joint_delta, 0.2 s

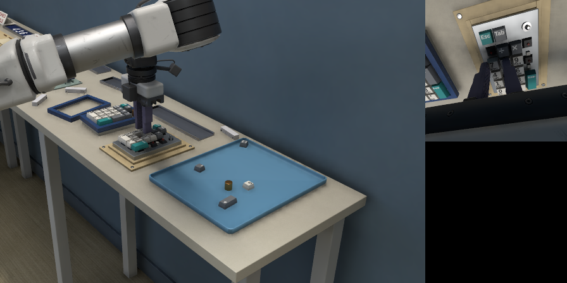R joints 14 105 -107 106 -80 71 75, 633 286 51, 0 -1 -100, 22 -98 1, 22. Torso joints 628. Base. Camera 225 -798 593, 43 78 -45, 88 -47 3

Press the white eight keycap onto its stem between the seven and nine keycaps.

R499492493497495493499499 T499 B500500500
